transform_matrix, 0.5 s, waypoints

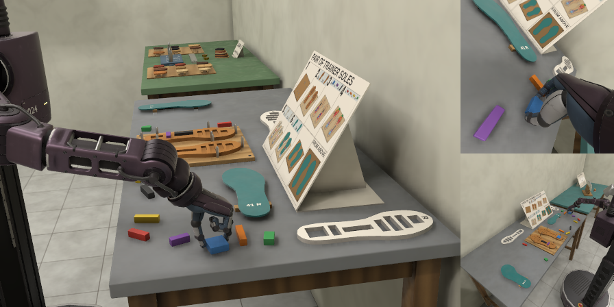R 615 -294 17, 0 0 -100, 84 55 0, 19, tips 13 17 104, 12 60 105, 6 36 55, -8 33 50, -18 33 45. Base. Camera 825 -1136 502, -19 92 -34, 98 18 -5
matrix: -0.550 0.835 0.001 0.615 0.835 0.550 0.002 -0.294 0.001 0.002 -1.000 0.017; gripper: 0.019; thumb: 0.013 0.017 0.104; index: 0.012 0.060 0.105; middle: 0.006 0.036 0.055; ring: -0.008 0.033 0.050; little: -0.018 0.033 0.045
base: 0.000 0.000 0.000

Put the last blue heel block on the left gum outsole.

matrix: -0.661 0.750 -0.012 0.583 0.750 0.661 0.008 -0.234 0.014 -0.004 -1.000 0.082; gripper: 0.004; thumb: 0.014 0.031 0.102; index: 0.014 0.047 0.102; middle: 0.006 0.037 0.054; ring: -0.008 0.034 0.048; little: -0.018 0.034 0.043
